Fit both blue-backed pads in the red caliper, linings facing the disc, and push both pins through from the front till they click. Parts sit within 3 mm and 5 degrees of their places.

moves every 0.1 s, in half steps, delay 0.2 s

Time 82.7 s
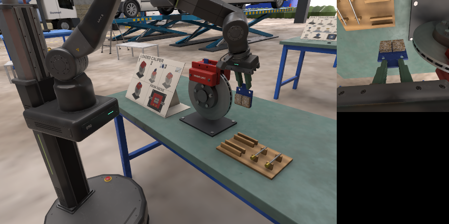C527 R573568441531592525438500578024e476462447

R478388543
R476396545498500500500
R471416555
R466440568
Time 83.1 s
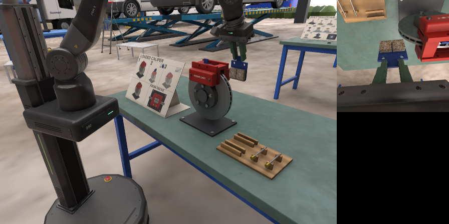C527 R568541452530593523438500579024e464453452

R456470587500500502500
R452492597
R452504595
R458506581498500500500
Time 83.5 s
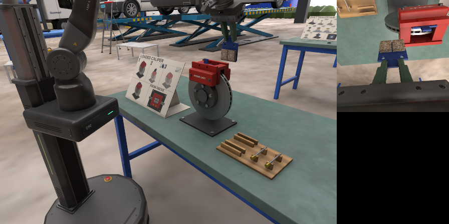C527 R561534467529593523438500579024e455448459

R469504557
R480502534
R489500513
R495496503
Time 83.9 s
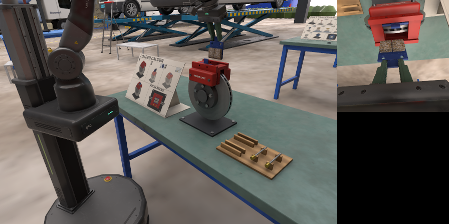C527 R553536483529593522438501579024e450446463

hold
hold
R498502499
R498508499
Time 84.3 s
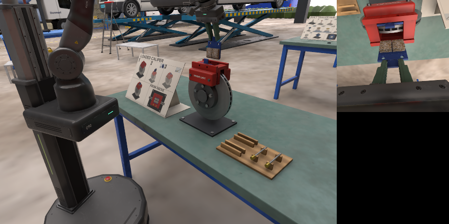C527 R553536484528593522438500579024e450446463

R496516499
R496524499
R496534499
R498540499
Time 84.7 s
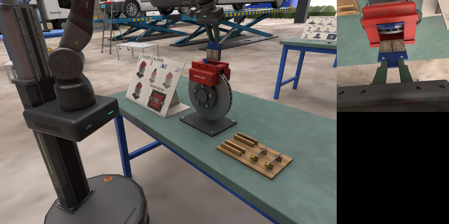C527 R553540484529593522438501579024e451447464

R496546499
R498550499
R498546499
R498536499
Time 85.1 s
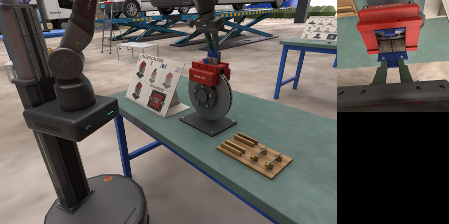C527 R553549484529593522438501579024e455449465

R498524499
R498512499
hold
hold
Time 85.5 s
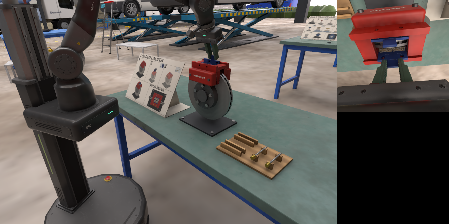C527 R553556484528593522438500579024e458451466

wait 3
R496498499
hold
hold
R498498499502498500513
hold
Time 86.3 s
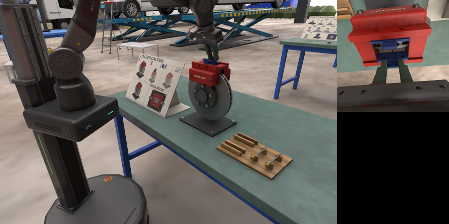C527 R553557484529593522438501579024e458451466

R498498499500500500500
hold
hold
hold
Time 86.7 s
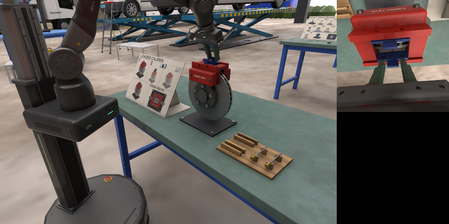C527 R553557484529593522438500578037e458451466

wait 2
R496488499
R497476497
R499466486
R498464469500500500492
R500474442
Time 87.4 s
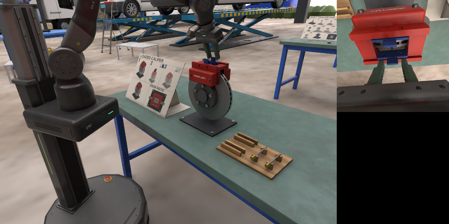C527 R553553483529593522438500578037e456450465

R502490417501500498500
R505510396
R504524386
R506534385
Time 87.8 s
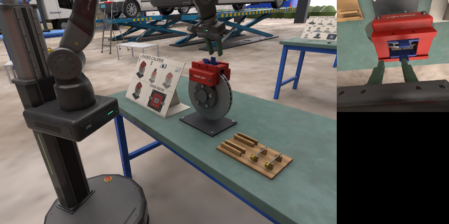C527 R553550469529593523438500578029e456449458

R507542389500500498500
R509556399501500498500
R514568408
R520580417
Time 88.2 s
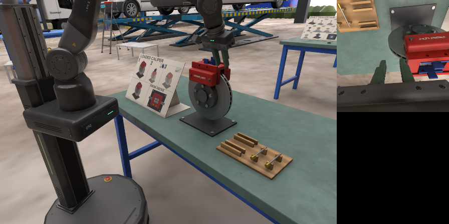C527 R555558445530592524438500578029e463453448

R522588422
R520592425501500498500
R520590423
R522590422
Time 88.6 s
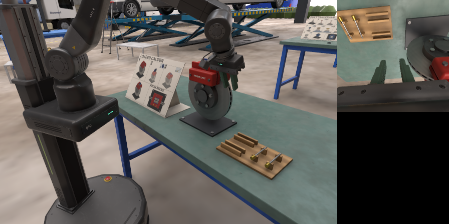C527 R560576427530592524438500578029e477464438

R522592424500502498500
R522592424
R520588425501500498500
R518580432
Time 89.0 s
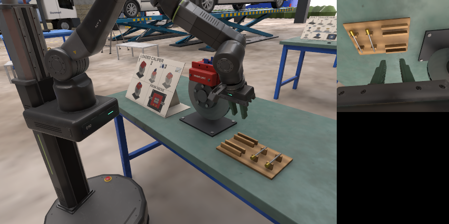C527 R566599409531592525438500578029e489479426

R516570440
R511548460
R506528476
R501510489
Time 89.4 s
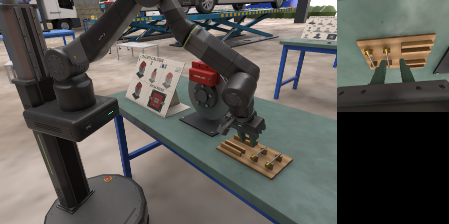C527 R569614397532591526438499578029e496494417

hold
hold
hold
hold
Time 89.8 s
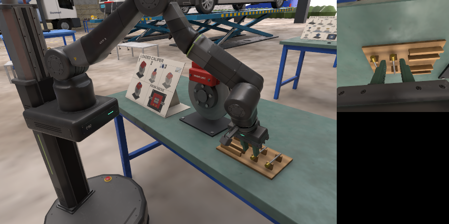C527 R570616395532591526438500578029e496495416

R500498502
hold
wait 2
R503510503
R506524507
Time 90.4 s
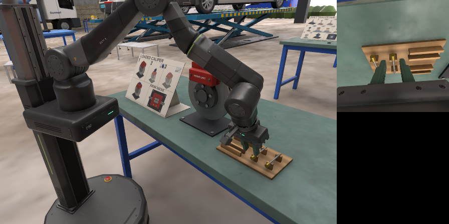C527 R570616395532591526438500578029e496495416

R509538510
R511542510500500498500
R506536507
R500520502
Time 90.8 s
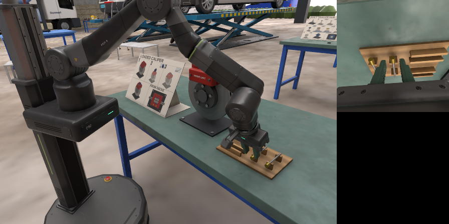C527 R572622396532591526438500578029e499501417

hold
hold
R498498500500500500471
hold
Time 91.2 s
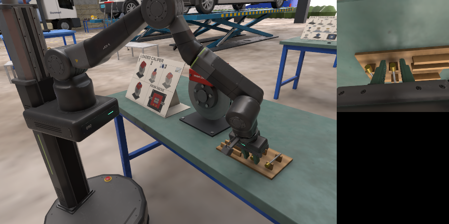C527 R572626397532591526438500578029e500503416

hold
hold
hold
hold
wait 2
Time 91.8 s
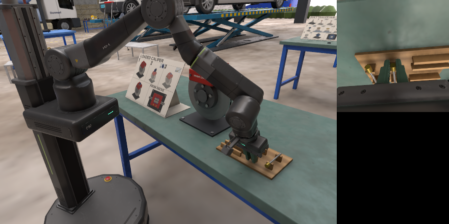C527 R572626397532591526438500578012e500503416

R500490500
R498478500
R489458507
R475442517
R456428532
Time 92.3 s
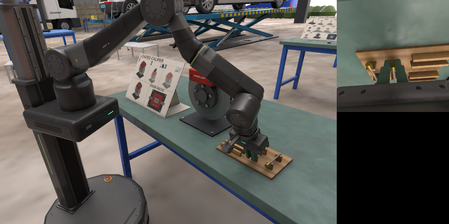C527 R572622397533591526438500578012e499500417

R440422542
R428420551
R421422555
R418422558
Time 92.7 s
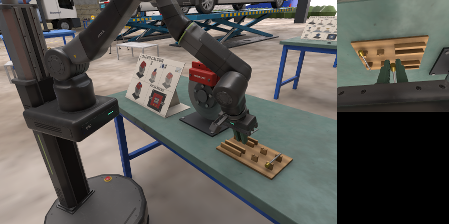C527 R560606406533591525438501578012e489481423

R418422558
R418424558
R418424558
R416422560
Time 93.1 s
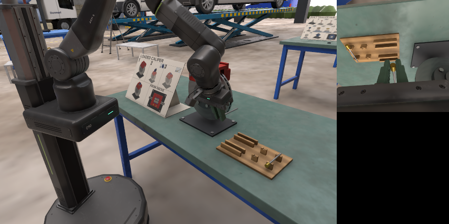C527 R543590418533591525438501578012e473462432

R418422560
R421426563
R429434570
R441446583
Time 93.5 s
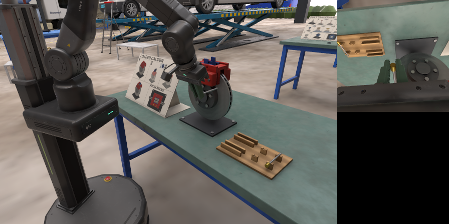C527 R525573431533591525438501578012e453447442

R454458594
R469470597
R481480589
R490488566
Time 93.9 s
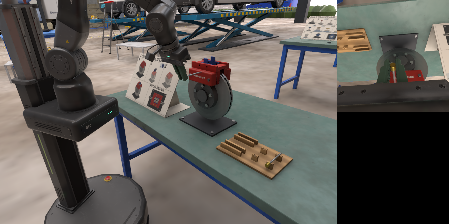C527 R515564450533591525438501578012e436441451

R492494541
R496496517
hold
hold
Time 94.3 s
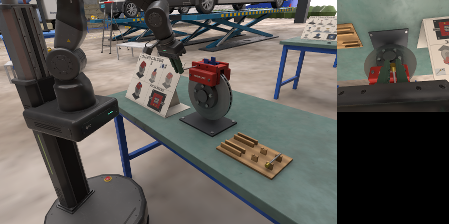C527 R514562460532591525438500578012e433440454

hold
hold
hold
R500500498
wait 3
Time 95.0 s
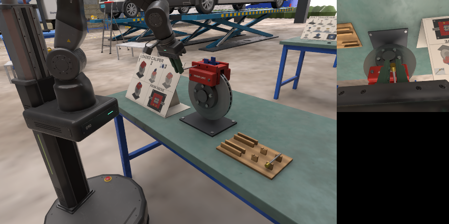C527 R514563460532591526438500578012e433440454

R503500503
R508500506
R515500509
R518500514
R523500517
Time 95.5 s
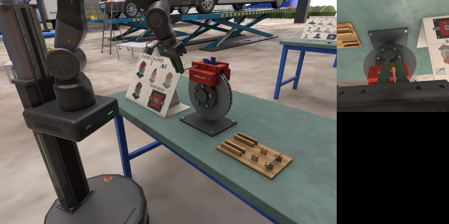C527 R516563461532591526438500578012e434440454

R526500520
R529498524502500500500
R527498524
R523498519
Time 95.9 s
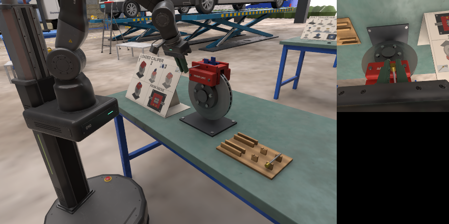C527 R521563465532591526438500578012e439442456

R518500516
R518498514
R518498514
R520498515
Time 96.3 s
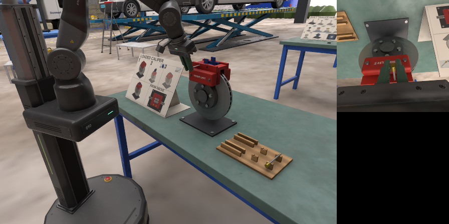C527 R525563469532591526438499578012e442443458

R523498519
R523498517
R521498517
R521500517
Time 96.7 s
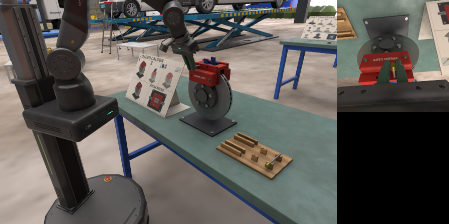C527 R528563471532591526438499578012e444444459

R521500517
R520498515
R520498515
R518498514
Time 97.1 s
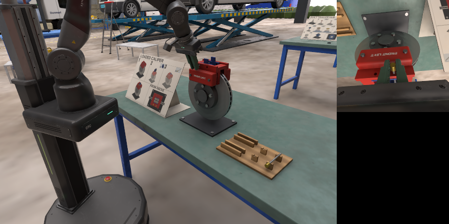C527 R532563474532591526438499578012e447445460

R516500513
hold
hold
hold
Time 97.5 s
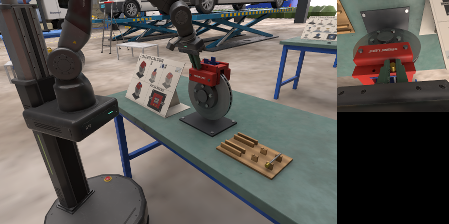C527 R534563476532591526438499578012e448445461

R505500503501500498514
R502500501
hold
hold
R500500502
